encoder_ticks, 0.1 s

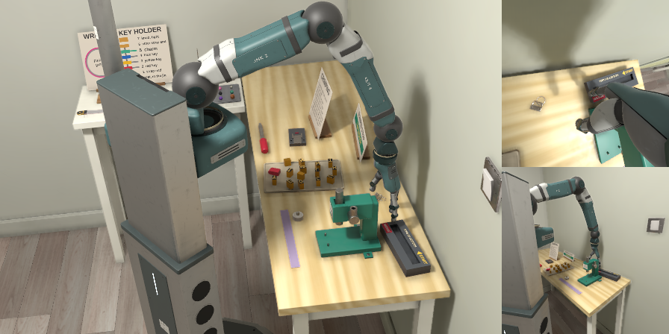R joints 37 61 96 26 55, 456 -254 106, -1 63 -78, -5 -78 -62, 78, tips 16 42 124, 23 122 116, 4 148 108. Torso joints 817. Base. Camera -763 -1200 1275, 52 64 -57, 74 -67 -7
2470,2744,3138,2344,2672,78,16,42,124,23,122,116,4,148,108,817,0,0,2048

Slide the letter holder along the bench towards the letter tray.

2470,2765,3120,2340,2671,78,16,43,123,23,122,116,4,148,108,817,0,0,2048
